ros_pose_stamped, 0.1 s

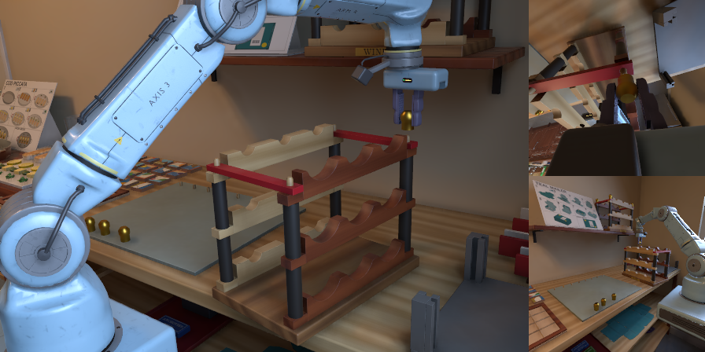R 614 -274 296, 0 -1 -100, -17 -99 1, 25. Camera -258 -655 492, 74 60 -30, 61 -79 -6
pose: {position: {x: 0.6140, y: -0.2738, z: 0.2961}, orientation: {x: 0.997, y: -0.083, z: -0.001, w: 0.004}}
gripper: {position: 0.0247}

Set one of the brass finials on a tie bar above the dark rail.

pose: {position: {x: 0.6141, y: -0.2733, z: 0.2947}, orientation: {x: 0.997, y: -0.083, z: 0.001, w: 0.002}}
gripper: {position: 0.0000}
